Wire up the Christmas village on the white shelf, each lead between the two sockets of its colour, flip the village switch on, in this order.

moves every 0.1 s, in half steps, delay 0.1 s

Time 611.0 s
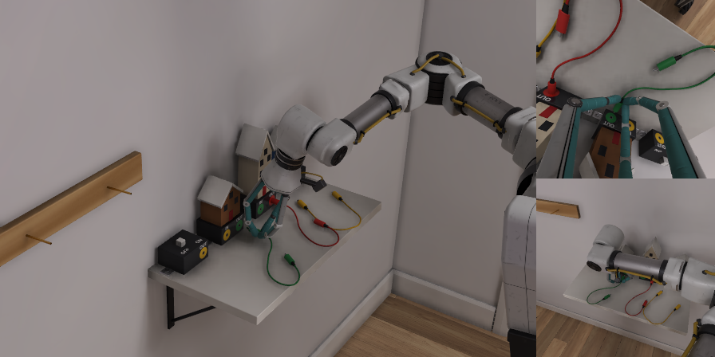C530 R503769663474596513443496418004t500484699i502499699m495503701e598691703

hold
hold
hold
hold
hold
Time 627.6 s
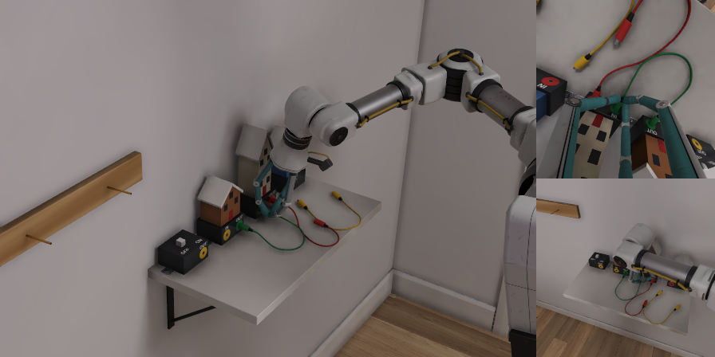C530 R508769684475596512442495419004t500483698i504498699m497502700e610691710

R508498494
hold
hold
Rt500507499i489498496m512494495
hold
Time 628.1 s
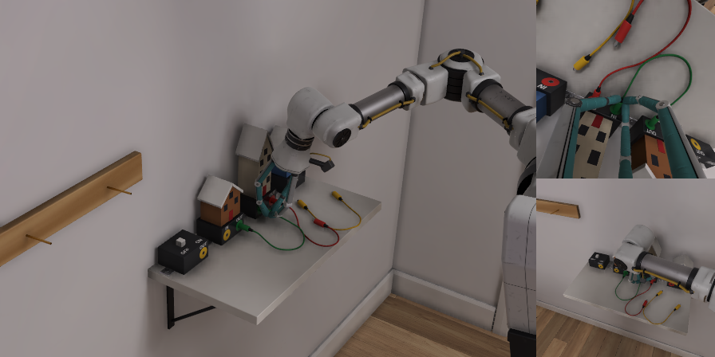C530 R508769684474596513442495418003t500484698i503498699m496502700e611692711

Rt500508498i488497495m514493493
Rt500509497i487496494m515491492
Rt500496499i502505500m498501499
Rt500497499
Rt500497499i502504501m499501499
Rt500494501
Rt500493502
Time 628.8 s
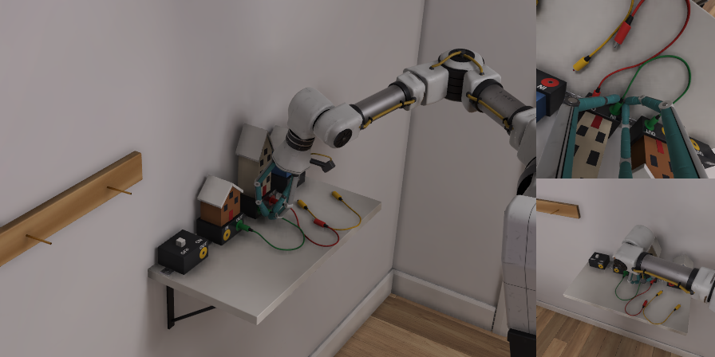C530 R509769684474596513442495418009t500481698i505503699m494504700e612692711

Rt500492502
hold
hold
hold
hold
R512474486
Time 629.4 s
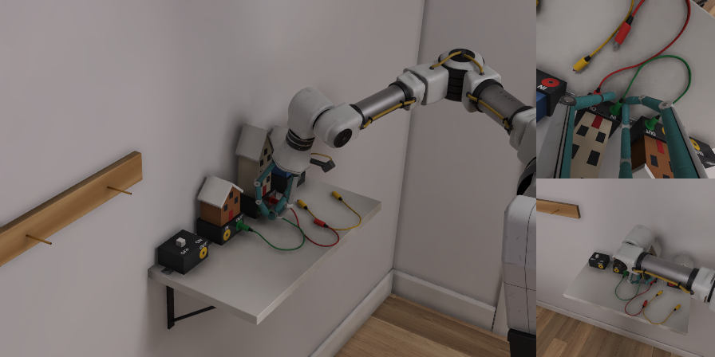C530 R509769684474596513442495418016t500471700i506503700m494504699e612692711

R523452481500502500500e516476504
R549436492500512500500e538468512
R575438514500524498500e559470519
R592454543500536498500e580482526
R602472564500544498500e586488526
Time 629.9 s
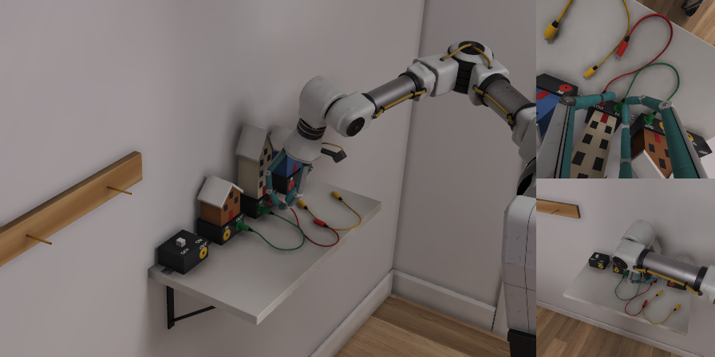C530 R516760684475596515437495423016t500471700i506503700m494504699e616688712

R604484577499550498500
R606492580499552498500
R603500581499552498500
R601510576500550498500
R583526564500542498500
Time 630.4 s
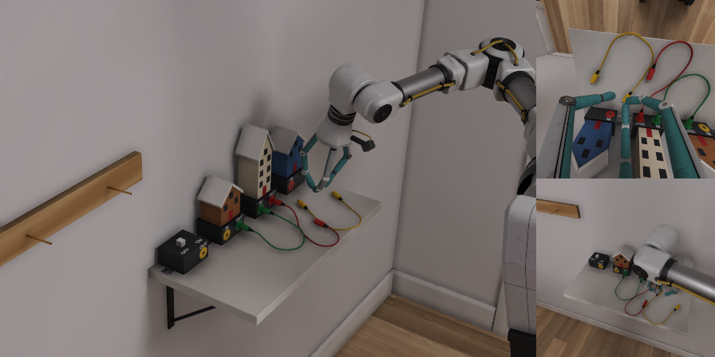C530 R537758700481596521415495447016t500471700i506503700m494504699e634687717

R562538548500530498500
R540538530500520498500
R523532516500512498500
R513520507
R508512502500504500500
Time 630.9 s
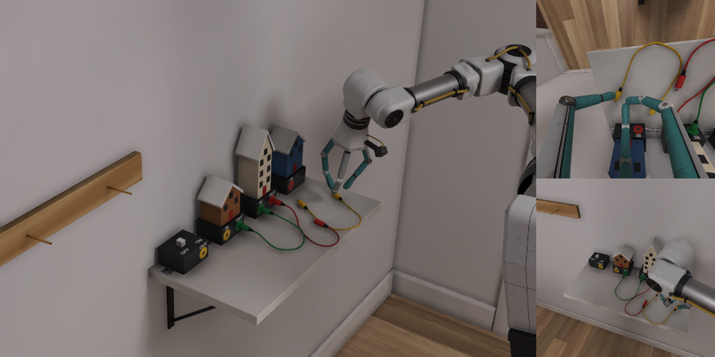C530 R547765708486596524407496463016t500471700i506503700m494504699e644691719

hold
hold
hold
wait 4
R500510498500498500500e504502501
R503524497e502506500
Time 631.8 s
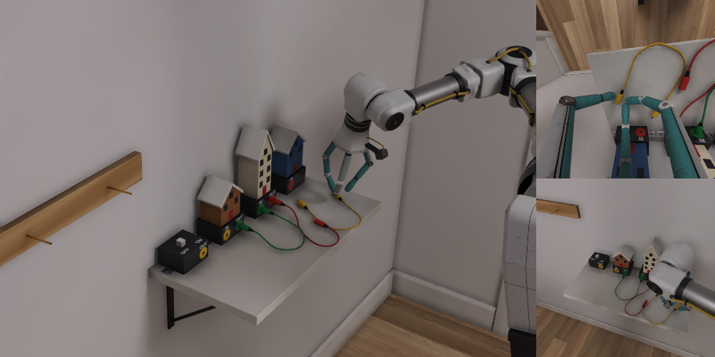C530 R548766709487596524407496464016t500471700i506503700m494504699e645692719

R503530497
R503526497502498500500
R500516498
R500510498
R500504498500500500500
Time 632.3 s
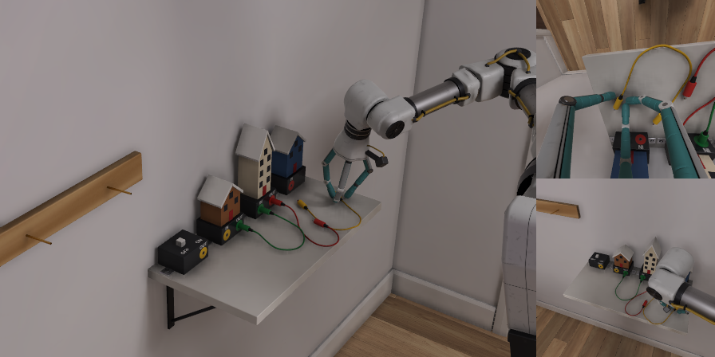C530 R548771709486596524407496463016t500471700i506503700m494504699e645693719

hold
hold
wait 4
R503504497t500506500i496498500m504498500
R503510497
R505510497t500506500m504498500
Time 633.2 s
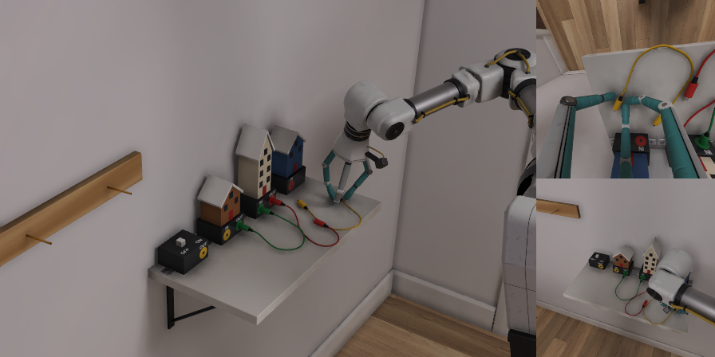C530 R548772709486596524407496463012t500475700i505502700m494503700e645693719

Rt500506500
R502508499
Rt500506500
Rt500506500
Rt500506500
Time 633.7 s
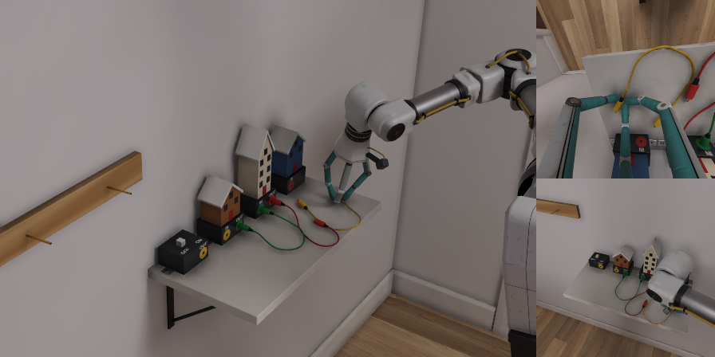C530 R549772709486596524407496463008t500481700i504502700m494503701e645694719

Rt500504499i494496498m508496497
Rt500507497i489493495m513493494
Rt500511496i485491493m517490492
hold
hold
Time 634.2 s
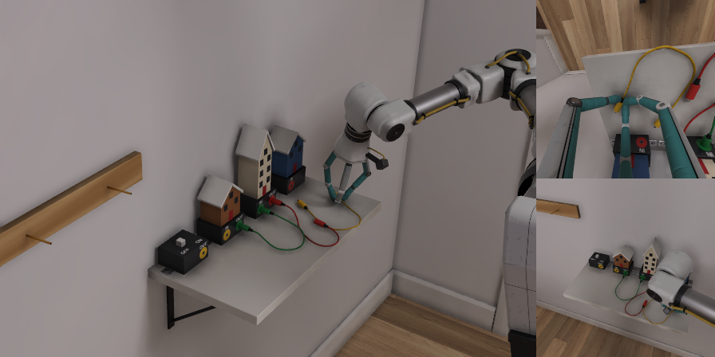C530 R549772709486596524407496463004t500484699i502499699m495503700e645694719

R501504496
R501496496
R501488496
R501476496
R501466496t500507498i488495495m515492494
R501464496t500505498i490497496m513493494
R500470498
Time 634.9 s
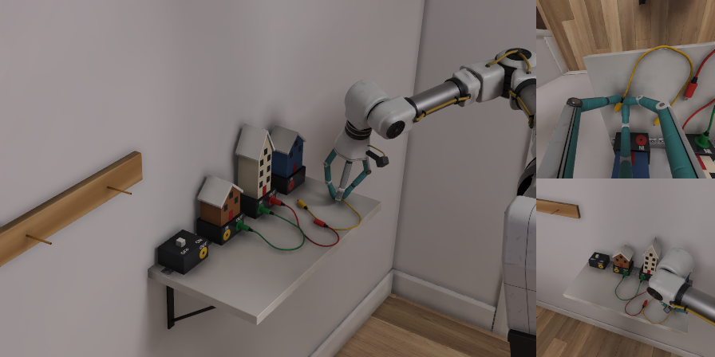C530 R549770709486596524407496463003t500484699i502499699m495503700e646693719

R499480498
hold
Rt500506499
hold
hold
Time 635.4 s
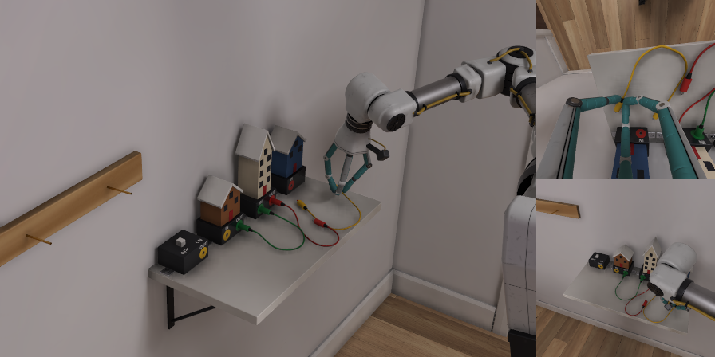C530 R548767709486596524407496463004t500483698i503499699m495503700e646692719

R485486476500494500500
R466474453502488500500e464482495
R445466424502482500500
R430466407502478500500
R423474396500476500500
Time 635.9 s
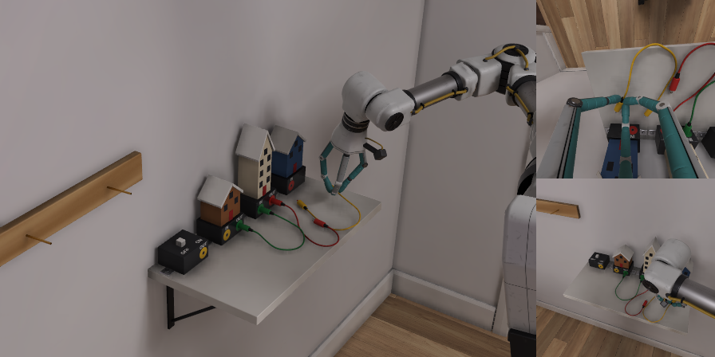C530 R544764704485596524409496459004t500483699i503499699m495503700e641690719

R419484393500474500500e404482478
R418492391500474500500
R418496389501472502500
R418496389501472502500
R416498391501472502500
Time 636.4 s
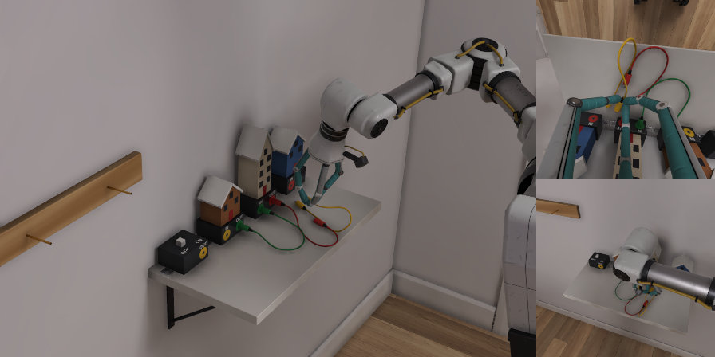C530 R529761684481596521417496444004t500483699i503499699m495503700e622686714

R416498389500472502500e402496455
R416500391500472502500e401496449
R415506394500474502500e404500445
R413516402501474502500e409510444
R413530421500478502500
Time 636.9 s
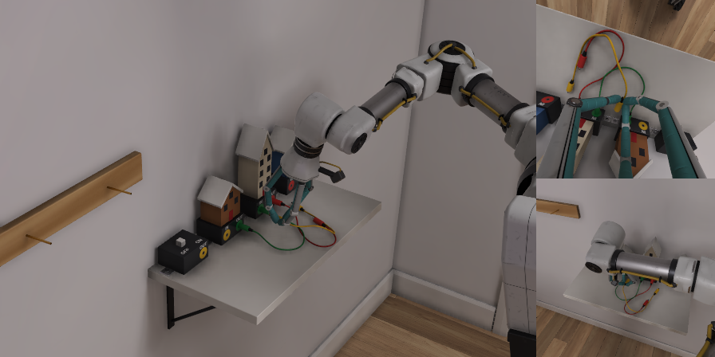C530 R512761663477596518429496430004t500483699i503499699m495503700e602685705

R420538441500482502500
R436534468500488502500
R453524488m512493495
R471512501
R484506504
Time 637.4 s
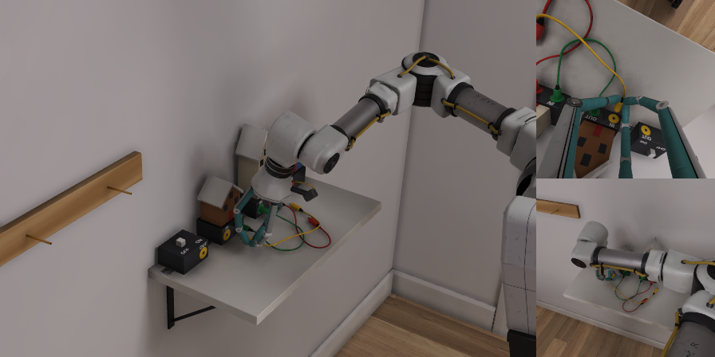C530 R497767652475596515437496422004t500483699i503499699m495503700e589689696

R491502502
hold
hold
hold
hold
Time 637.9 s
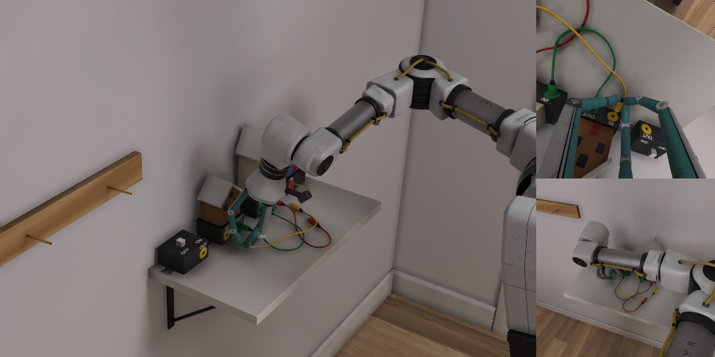C530 R495769653474595515438495422004t500483699i503499699m495503700e588690696

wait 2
R496498501500502500500
R490498506500504498500
R486498507
R486498507
R488496505
R489496503
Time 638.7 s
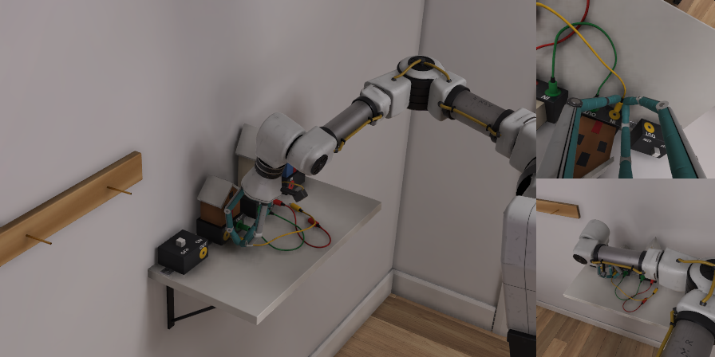C530 R493769654475596515436496423004t500483699i503499699m495503700e587690695

R489496503
R489498503
R491498504
R491496504
Rt500507498i488496495m514492494
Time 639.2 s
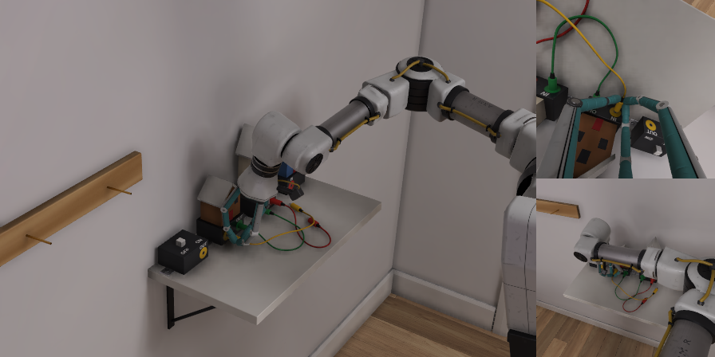C530 R491768655475596515436496423004t500483699i503499699m495503700e586691694

Rt500509497i487495494m515491493
Rt500510497i485494494m516491493
hold
hold
R491498504
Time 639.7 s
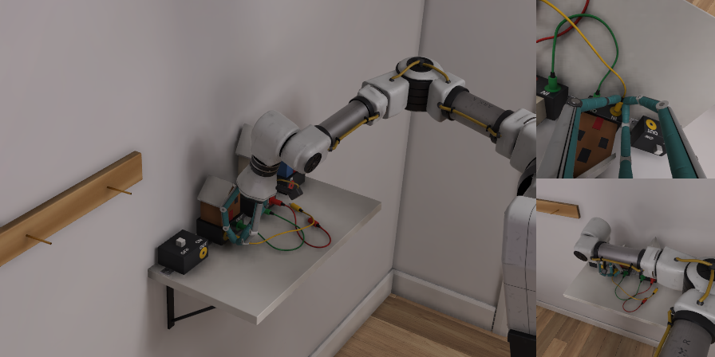C530 R491768655476596515436496423004t500484699i503499699m496502700e586691694

R488498505
R484498506
R484498506
R482496508
R479496509
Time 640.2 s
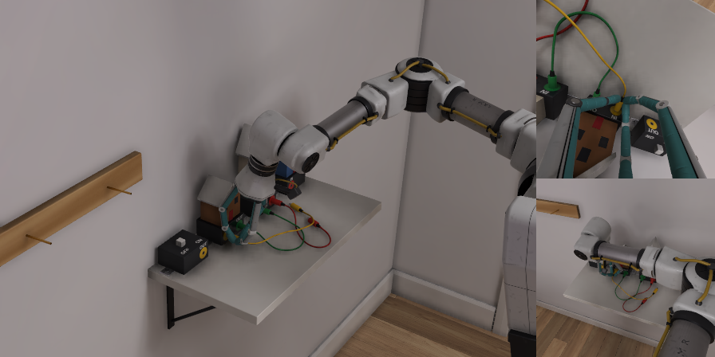C530 R490768656476596515436496423004t500483699i504498699m497502700e585691693

Rm515491493
hold
hold
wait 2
R493496502
R500498500
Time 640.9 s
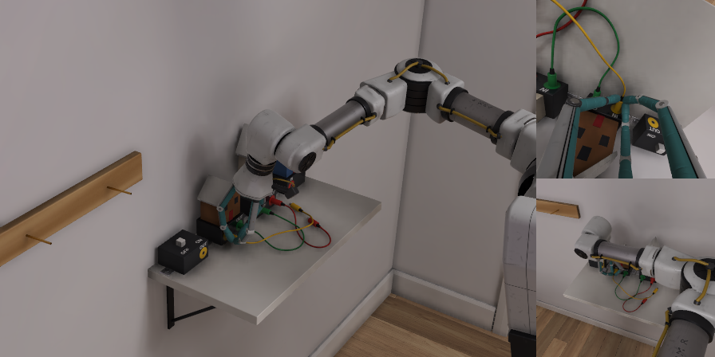C530 R489768656476596515436496423005t500482699i504497699m497501700e584691693

R505498497e507494506
R509498496
hold
R507498496
Rt500506499i489498496m511494495
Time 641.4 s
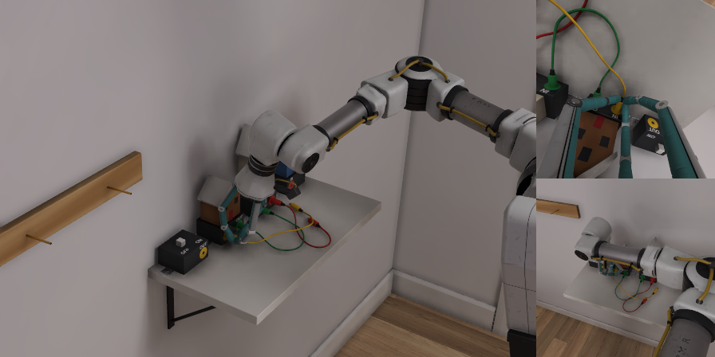C530 R490768656475596515436496423003t500484699i503498699m496502700e585690693

hold
Rt500507498i488496495m513492494
Rt500508497i487495494m515491493
Rt500496500i503504500m499501499
Rt500497499
Rt500497499
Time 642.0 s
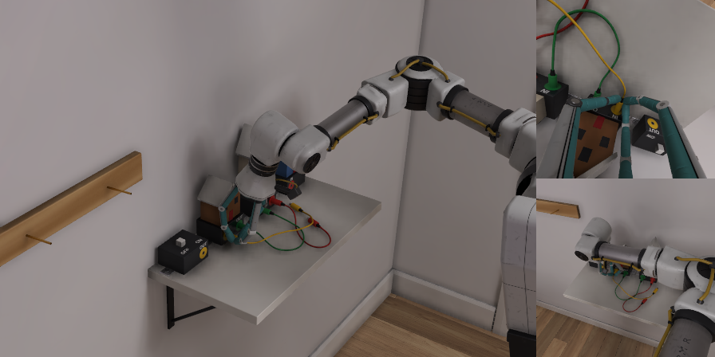C530 R490768656475596515436496423006t500482699i504500699m494504700e586690694

Rt500495500
Rt500493501i500501500
Rt500492501
Rt500495501
Rt500497501
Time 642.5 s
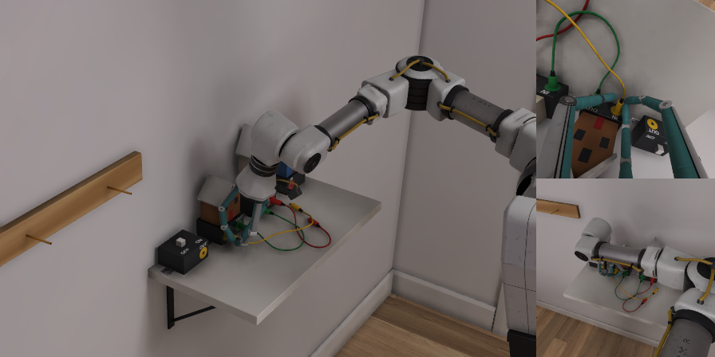C530 R491769656475596515436496423015t500473699i506503699m494504700e586690694

hold
Rm501498499
hold
Rm501497499
Rm502497499
Rm502497500
hold
R503494497m502498500
R511474488
R523450483500502500500m501499499
R546436505500506500500m500500499
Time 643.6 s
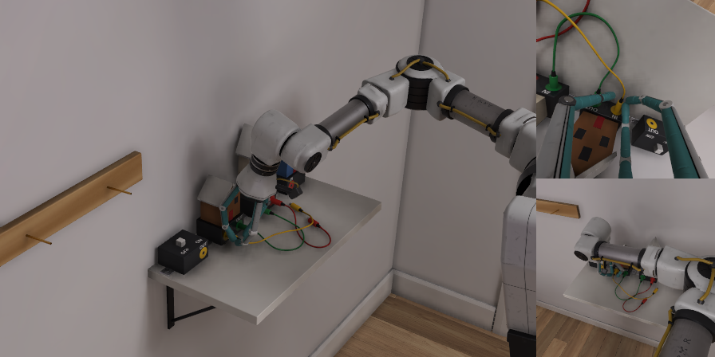C530 R491767656475596515436496423015t500471700i506503699m495502700e586690694

R567440537500512500500
R582458576500518498500m500501500e579478557
R585474599498520500500e590486561
R586486610499522498500
R585492614499524498500
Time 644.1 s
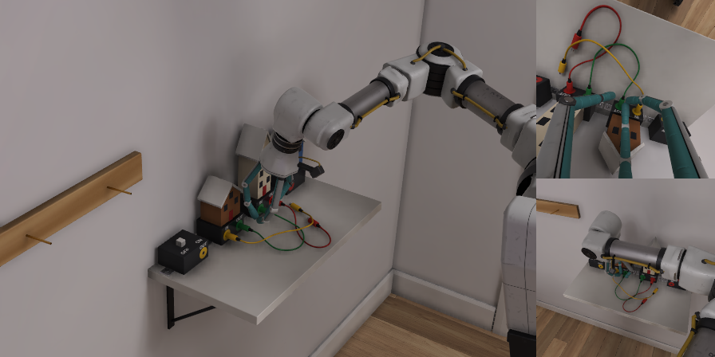C530 R504758666476596517430496429015t500471700i506503699m494503699e597685701

R585500614499524498500
R582508611499522498500
R571524596500520498500e587520540
R557538576500516498500e567522529
R539540551e547522520
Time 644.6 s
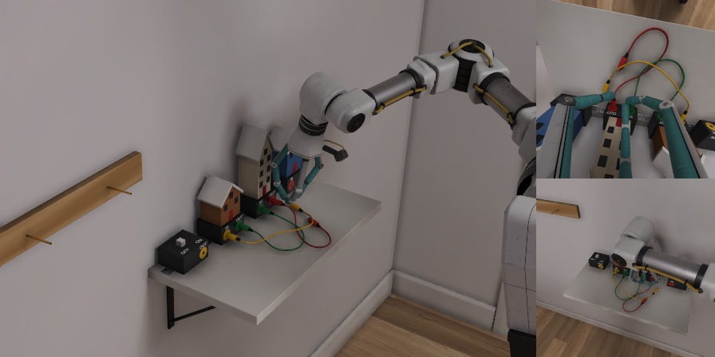C530 R520760688480596519420495440016t500471700i506503699m494503699e616686712

R523534531500506500500e526516511
R513522515e515510506
R508514508e511510505
hold
hold
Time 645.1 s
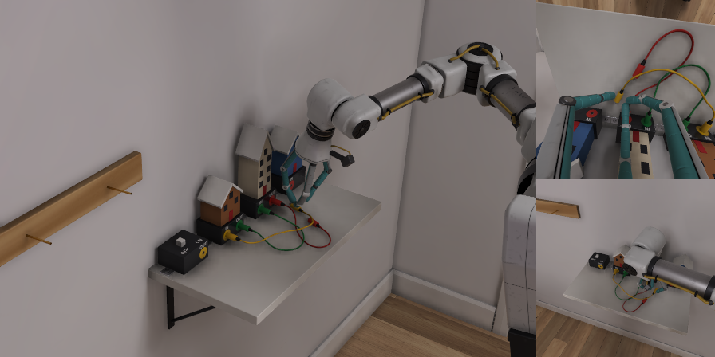C530 R524766694481596520418496443016t500471700i506503699m494503699e622689714

hold
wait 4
R501512496500504500500
R500524494
R500530494500504498500
R499524496
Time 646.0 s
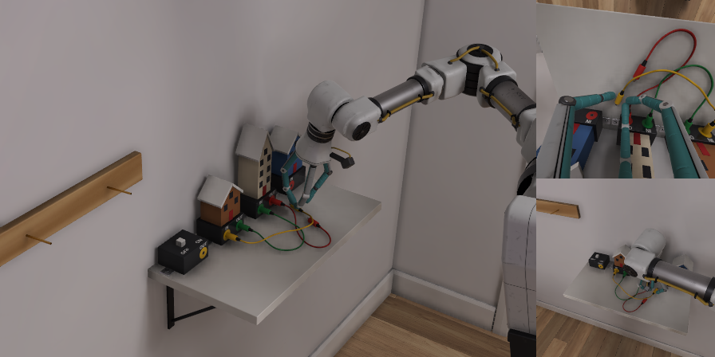C530 R524768694481596520417495444016t500471700i506503699m494503699e622690715

R500516498502502500500
R500510498
hold
R501502496500500500500
hold
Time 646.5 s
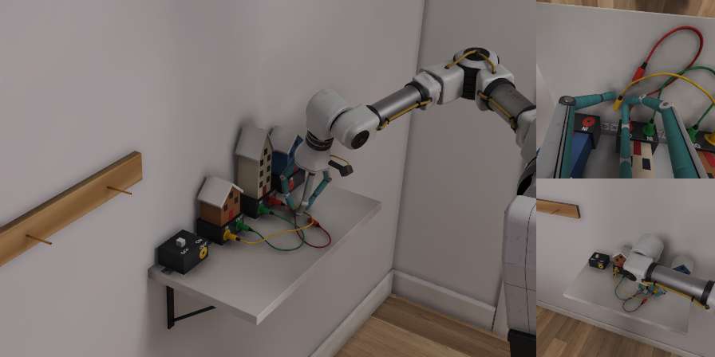C530 R524771694482596521416496445016t500471700i506503699m494503699e621692715

hold
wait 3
R504502499t500506500i496498500m505498500
R506506500500498500500
R506508500t500506500i495498500m505498500
Rt500506500i495497500m506497499
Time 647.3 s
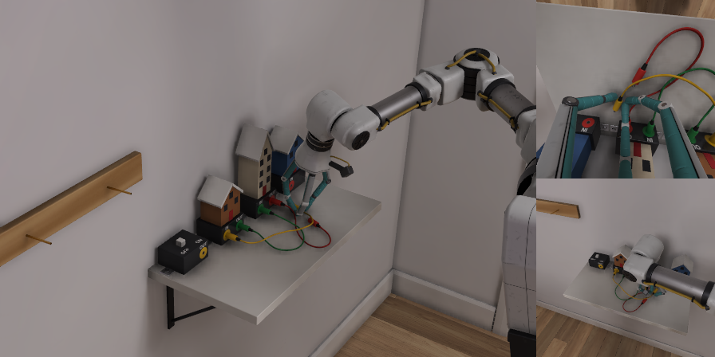C530 R524772694481596521417496445010t500476700i505503700m495502701e621692715

Ri495497500
Rt500506499i498499499m503500498
Rt500503499i495497498m509497497
Rt500507498i490494495m514494494
R502506500t500510496i485491493m519490491
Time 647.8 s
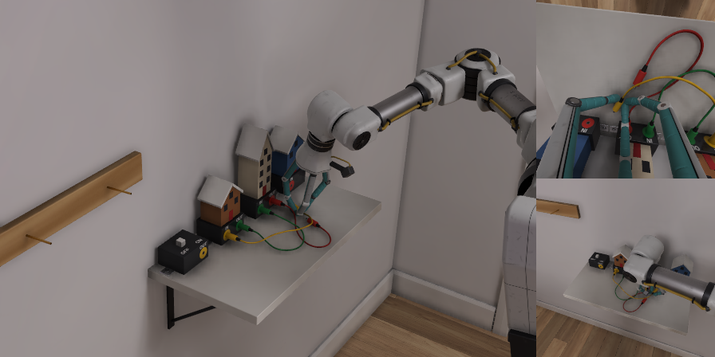C530 R524772694481596521417496444006t500481699i503502700m494502701e622693715

Rm519491491
Ri485493494
Rt500508498
hold
R502502499
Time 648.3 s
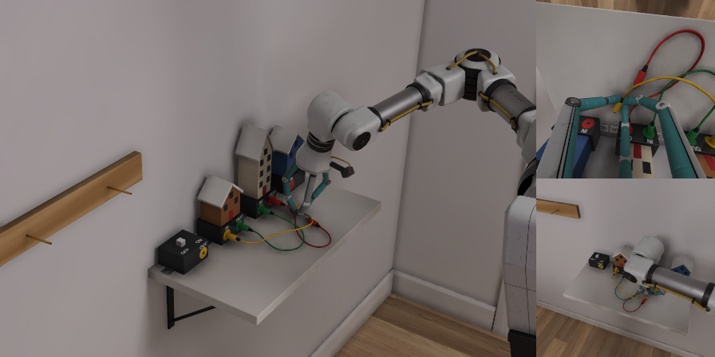C530 R524772694481596520417496444004t500483698i502498699m495502701e622693715

R502494499
R502486499
R502474499
R500466498t500505499i490497496m514493494
R501466496
R499470496
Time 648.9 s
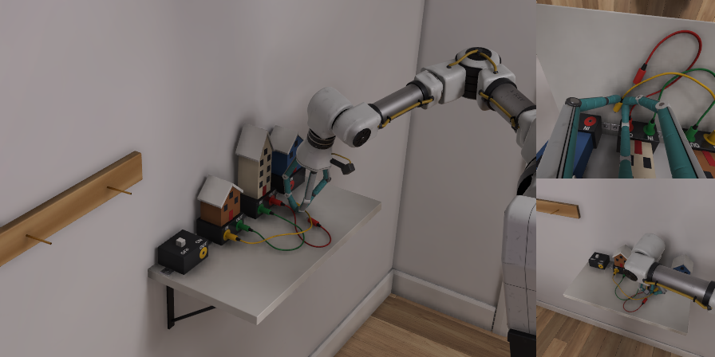C530 R525770694482596520417496444004t500483698i503498699m496502701e622692715

hold
hold
R500494498
hold
hold
hold
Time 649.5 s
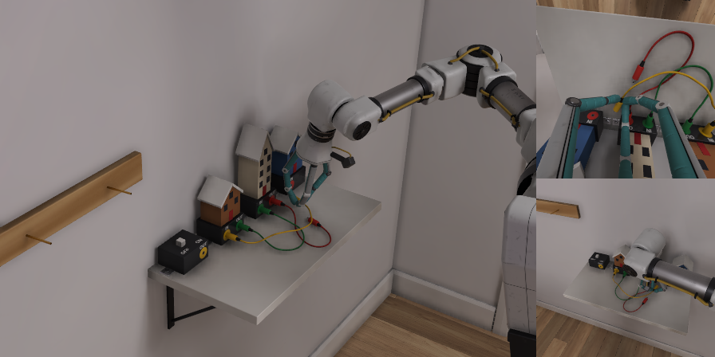C530 R524766694482596520417496444004t500482698i503498699m496502701e622690715

R490486475500498500500
R475476451500494500500e466480486
R460466422502488500500
R448466403502486500500
R443476389502484500500
R440484384500484500500
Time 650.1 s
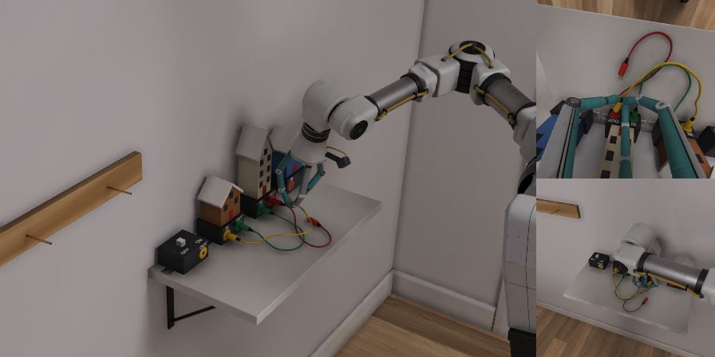C530 R520763685481596520420496441004t500482698i503498699m496502701e615687712

R439490382500482502500e413494454
R439494382500482502500e414496450
R439496382500482502500e415498446
R439498382500482502500e417498442
R439498382500482502500
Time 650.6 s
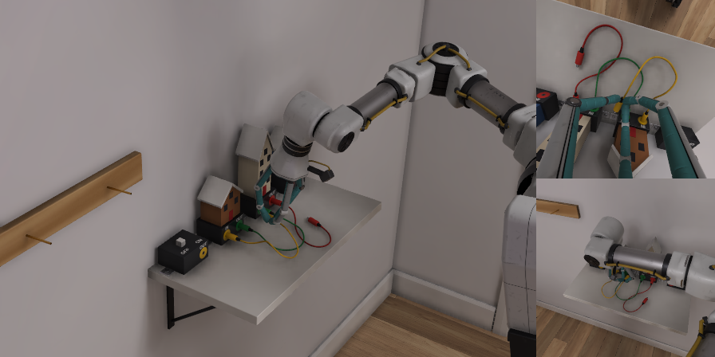C530 R507761663478596518427496432004t500482698i503498699m496502701e598685703

R438502384500482502500
R433510387500484502500
R431520394501484502500
R430532415501486502500e430524431
R435538439501488502500e446524443
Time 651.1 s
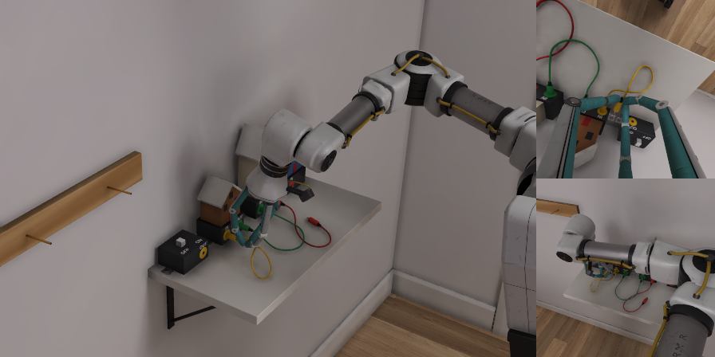C530 R495762641476596515435496424004t500482698i503498699m496502701e582686689

R448532469
R462522488
R477512502
R486504505
hold
